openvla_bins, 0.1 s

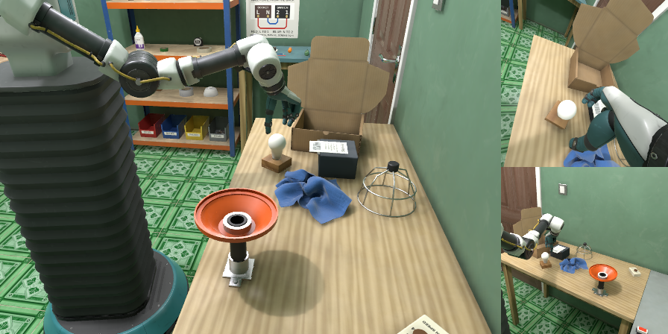R 82 -122 1056, -5 88 48, 66 -33 68, 75, tips 15 2 125, 24 91 125, 6 92 125, -10 40 66, -21 39 60. Base. Camera 574, -1 -87 -49

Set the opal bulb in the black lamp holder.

128 128 137 129 120 118 200 128 128 128 128 128 128 128 128 128 128 128 128 128 128 128 128 128 128
